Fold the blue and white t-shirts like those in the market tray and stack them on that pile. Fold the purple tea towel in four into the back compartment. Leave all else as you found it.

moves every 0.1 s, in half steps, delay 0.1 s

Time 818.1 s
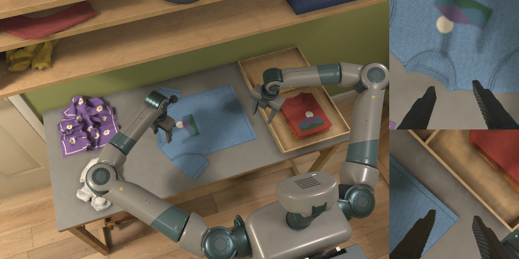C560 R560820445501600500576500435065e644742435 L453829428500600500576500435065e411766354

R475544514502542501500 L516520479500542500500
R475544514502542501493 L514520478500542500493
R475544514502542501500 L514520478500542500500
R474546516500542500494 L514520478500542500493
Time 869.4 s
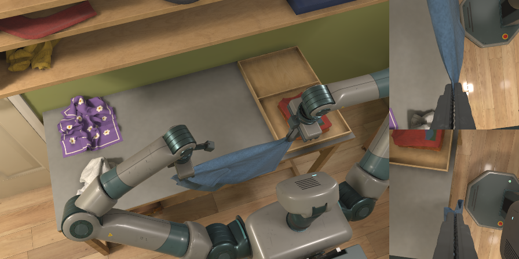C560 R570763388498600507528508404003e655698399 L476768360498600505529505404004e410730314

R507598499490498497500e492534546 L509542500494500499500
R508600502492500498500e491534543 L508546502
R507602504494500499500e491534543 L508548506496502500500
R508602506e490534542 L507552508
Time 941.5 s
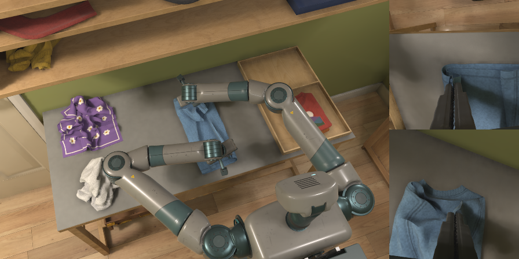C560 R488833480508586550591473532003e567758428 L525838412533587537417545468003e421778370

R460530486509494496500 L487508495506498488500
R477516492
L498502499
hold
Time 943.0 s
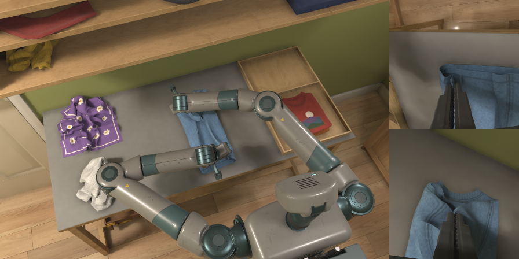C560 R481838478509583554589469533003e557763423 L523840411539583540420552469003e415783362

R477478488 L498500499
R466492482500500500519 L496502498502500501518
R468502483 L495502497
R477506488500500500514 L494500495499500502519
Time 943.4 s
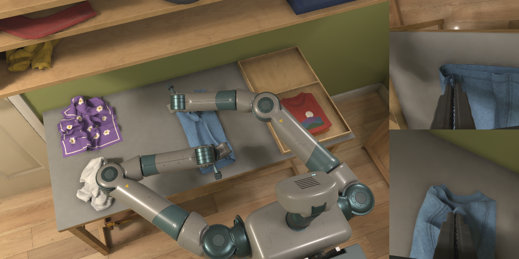C560 R477835477509584554589469533022e552764420 L522840411539583540420552469021e415783361

R487498491500500504500 L490490493494502508500
R492486489496502512500 L486478493490502515500
R492466485492502516500 L478460491486504522500
R490448479491502518503 L472444490484504526500e518410521
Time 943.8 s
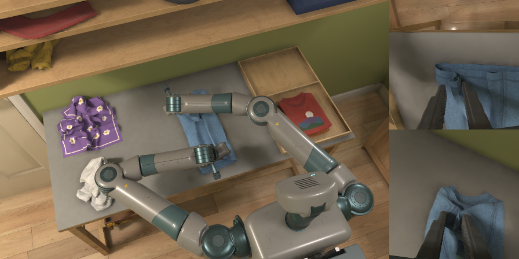C560 R474835475507584553590472533027e553763420 L520838411535586537418547468028e416778363

R491444478492502516500 L470440489485504524500e517416515
R493450478494500512500 L474446489487502520503e513428509
R498466486e508480502 L484464492e509460505
hold
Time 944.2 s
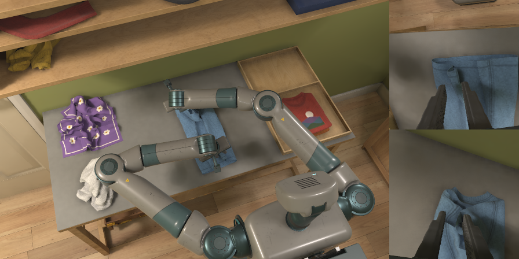C560 R473827472500587550592481533030e556758421 L515830409524592530412534467031e418766365

hold
R501496498
hold
hold
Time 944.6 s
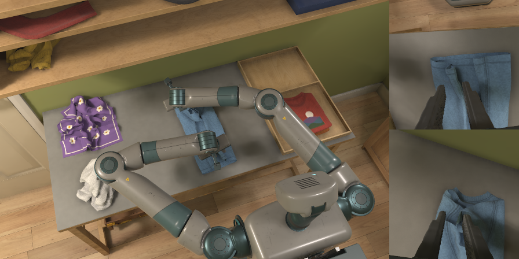C560 R472826471499587549592482534030e556757421 L514828409523593529412532466031e418765365

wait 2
R509496500497506505500 L497498496496496500500
R517494502497512510500 L493498492490490497500
R529492506493520517500 L484498487483480493500
R536492509492528523500 L478498482477472492500
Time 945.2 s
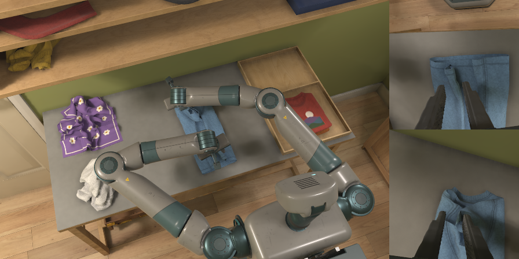C560 R474826472498588548595486529030e559756423 L513829408523594526414532461031e418765364

R540494510490532528500 L473500479473468491500
R540496510489534530500 L473500479472466490500
R540496510489534530500 L474500480470466489500
R538496509489536530500 L476500481471464492500
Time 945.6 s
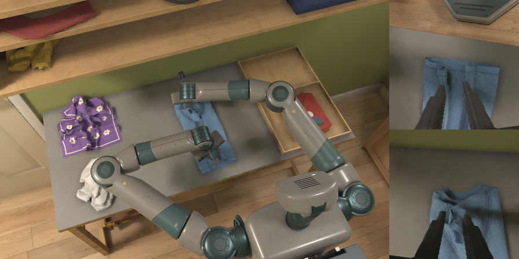C560 R480825474492589544599503512030e569754429 L508829405524596516424529441031e415766360

R538498509489536526500 L478502482474462493500
R538502509488538523500 L481502481478460495500
R537508506488538519500 L481504481482458495500
R538514504489538517500 L482504482486456497500
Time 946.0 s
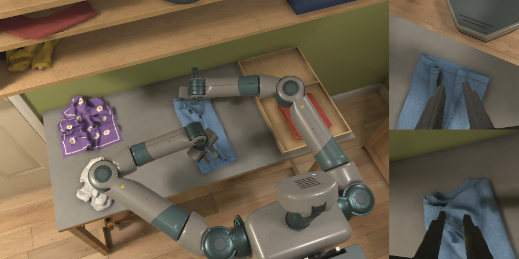C560 R486825475488591541598517490030e577755433 L504829402526596508440522423031e413766357

R537518503488538514500 L484506483487456500500e490498484
R537522503488538514500 L485508485487454500500e492492485
R530524498488538514500 L487508486487454500500e495496488
R525526495488536514500 L487508486487454500500e495496488
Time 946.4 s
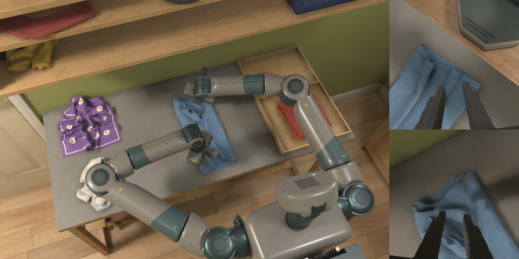C560 R491829476489592538593523471030e581756435 L502831400524597507459517410031e412766355

R511528488493526510500 L487508486488456501500e496502491
R499528479 L489508487489456499500e493504487
R488530471499506502500 L489510490490454497500e495508488
R479528467 L489510490488454496500e490506484
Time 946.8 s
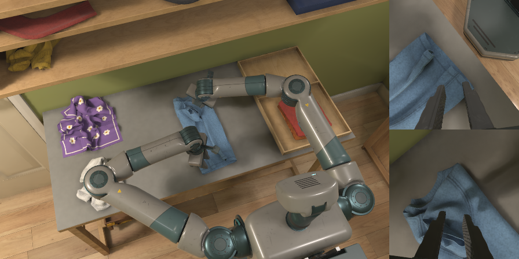C560 R492834473489593536587526457030e582759436 L499832398523597507487510401031e410766352

R475528465 L491510491488454496500
R475526465 L493510492488454496500
R477526466 L495508493489454499500
R478522468 L497508494489456499500
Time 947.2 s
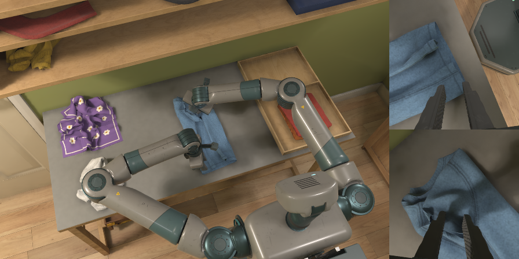C560 R487839468489593536586526457030e578761435 L497834397523597507513504401031e409767350

R483518473 L498506495492462498500
R487512482 L499504497494472499500
L501502498496482498500
hold
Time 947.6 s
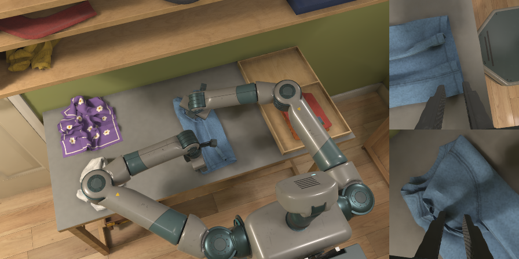C560 R484841465490593536586526457030e575763434 L497835397523597507530500405031e409767349

hold
hold
R502498496
hold
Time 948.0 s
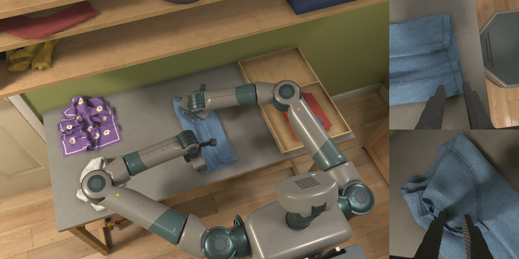C560 R484842464489593536586526457030e575763434 L497836397523597507532499405031e409767349

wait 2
R503498499
hold
R501498498
R494498490
R485496481
R483480473496504503500 L501498498
R486460470494510503500
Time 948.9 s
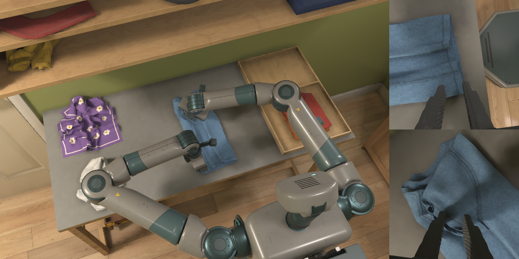C560 R483842463489593536586526457030e573763433 L497836397523597507532499405031e409767349

R498444470490516506500
R512438468486522509500
R537448467481526510500
R559460465477528513500
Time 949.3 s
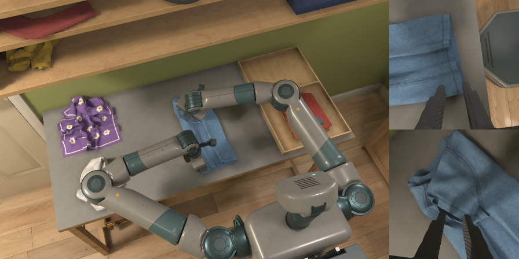C560 R482834458489594531581527448030e575758433 L497836396523597507532499405031e409767349

R583472462475528514500
R599478457474528516500
R609482451474528516500 L503498499
R611486447475528514500e626496531
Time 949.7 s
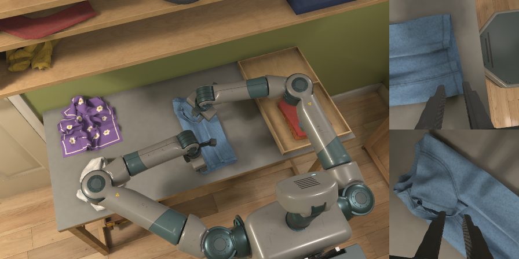C560 R495829452485597521569525433030e592756439 L497836397523597507532499405031e409767349

R603490441473528513500
R591494437474528511500
R576498431476526508500
R566504429479522505500
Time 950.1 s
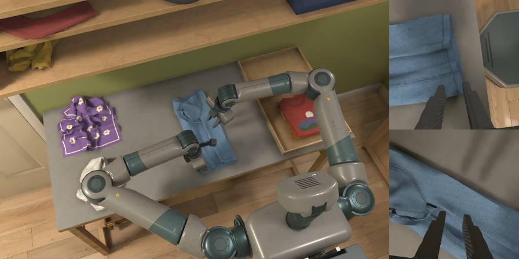C560 R509827444480597512558521421030e607756442 L497836397523597507532499405031e408767349

R559510425480520503500
R557514421481518502500
R554518418481518502500
R554522413481518502500e539512502
